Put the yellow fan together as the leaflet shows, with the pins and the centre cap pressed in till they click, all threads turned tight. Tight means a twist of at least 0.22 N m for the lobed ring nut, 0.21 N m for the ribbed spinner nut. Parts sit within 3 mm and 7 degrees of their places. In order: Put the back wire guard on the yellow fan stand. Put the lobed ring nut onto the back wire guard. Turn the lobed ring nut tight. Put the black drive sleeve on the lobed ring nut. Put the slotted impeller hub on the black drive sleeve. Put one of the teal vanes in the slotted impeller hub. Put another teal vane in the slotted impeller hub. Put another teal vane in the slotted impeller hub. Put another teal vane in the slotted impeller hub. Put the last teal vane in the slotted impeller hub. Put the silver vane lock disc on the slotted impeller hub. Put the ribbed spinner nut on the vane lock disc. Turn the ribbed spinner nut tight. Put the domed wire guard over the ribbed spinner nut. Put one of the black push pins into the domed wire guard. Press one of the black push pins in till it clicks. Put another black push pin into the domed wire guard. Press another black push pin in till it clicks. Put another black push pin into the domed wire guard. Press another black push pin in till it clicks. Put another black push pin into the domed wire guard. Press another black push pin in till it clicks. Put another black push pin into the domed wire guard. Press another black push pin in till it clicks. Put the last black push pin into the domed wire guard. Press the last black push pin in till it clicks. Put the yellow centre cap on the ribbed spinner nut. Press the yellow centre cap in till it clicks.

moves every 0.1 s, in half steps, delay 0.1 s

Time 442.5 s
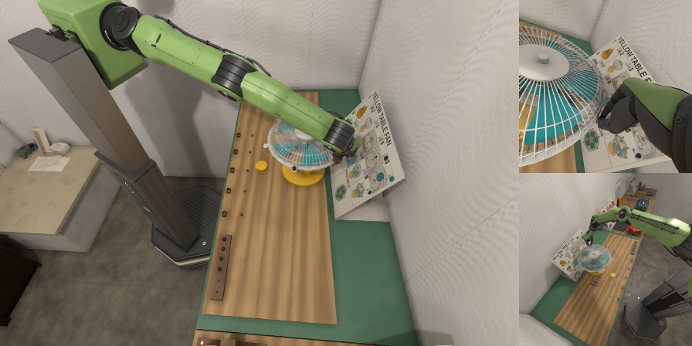C552 R554672394495600500569503573000t515537625i517557625m506545563r490543555e480593394

hold
R498510499
R496512502500498500500
R494512501
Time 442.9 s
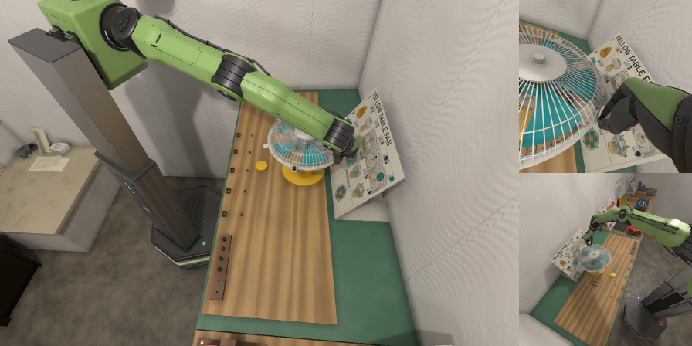C552 R554672394495600500570503571000t515537625i517557625m506545563r490543555e481593394

Rt506528488
R498508499500498500500
R498504499
R498504499
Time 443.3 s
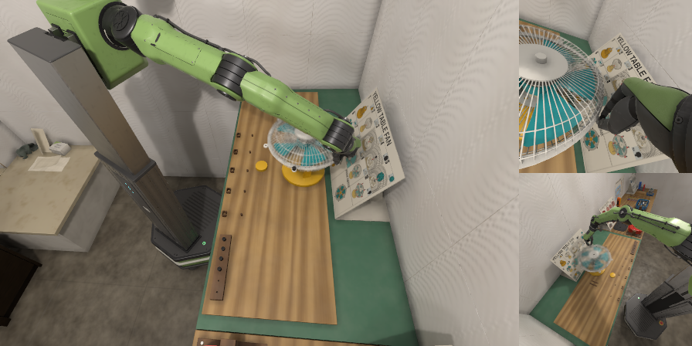C552 R554672394496600500569503572000t515537625i517557625m506545563r490543555e480593394

hold
hold
hold
R500502500500498500500
R500500500
